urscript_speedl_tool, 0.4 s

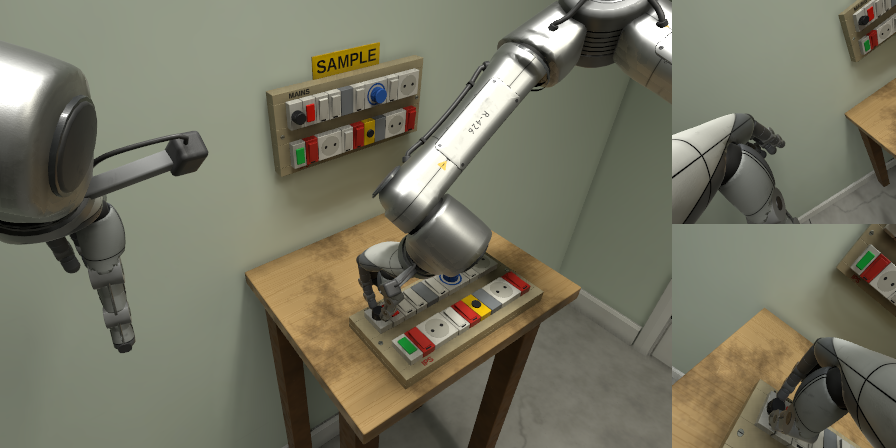R 56 546 504, 0 100 -1, -55 1 84, 5, tips 16 34 134, 18 64 135, 7 48 74, -11 44 66. L -209 290 295, 0 100 0, 56 0 -83, 104, tips 9 10 133, 25 -112 135, 6 -113 135, -11 -113 131. Base. Camera 605, -1 60 80, 100 2 0

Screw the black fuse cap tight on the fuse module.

speedl(in_tool([-0.003, -0.002, 0.000, 0.01, 0.00, 1.96]), a=5) # right
rq_move(255) # right
set_thumb([-0.002, 0.002, 0.000]) # right
set_index([0.000, 0.000, 0.000]) # right
set_middle([0.000, 0.000, -0.011]) # right
set_ring([0.000, 0.005, -0.012]) # right
speedl(in_tool([-0.001, 0.000, 0.000, 0.00, 0.00, 0.00]), a=5) # left
rq_move(0) # left
set_thumb([0.000, 0.000, 0.000]) # left
set_index([0.000, 0.000, 0.000]) # left
set_middle([0.000, 0.000, 0.000]) # left
set_ring([0.000, 0.000, 0.000]) # left
set_base([0.000, 0.000, 0.000])
